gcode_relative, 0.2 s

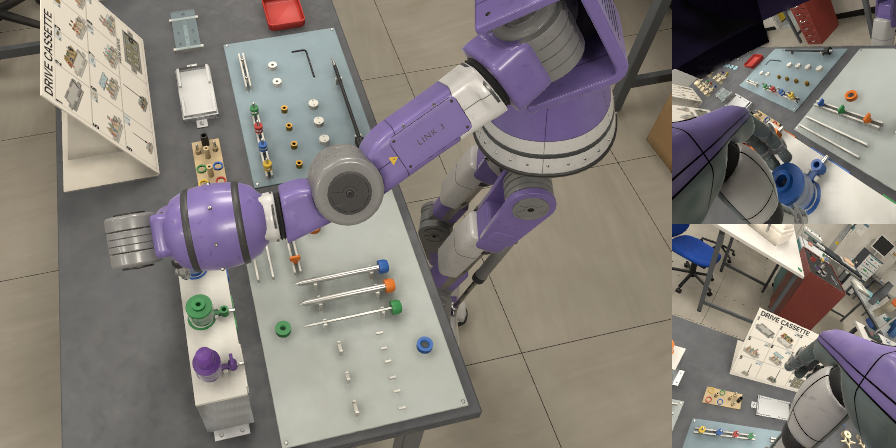R 355 3 480, 0 0 -100, 100 0 0, 96, tips 15 -12 123, 21 106 124, 4 106 125, -13 107 122. L 493 353 159, 0 0 -100, 5 100 0, 49, tips 15 -15 124, 24 -79 125, 6 -79 125, -10 -42 61. Base. Camera 191 944 1141, 6 -57 -82, -99 -11 0

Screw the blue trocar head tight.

T2 G91 G1 X0.0 Y0.0 Z-0.9 A0.0 B0.0 C8.8 S49.8
T2 M100 (ring) 0.0 0.7 2.9
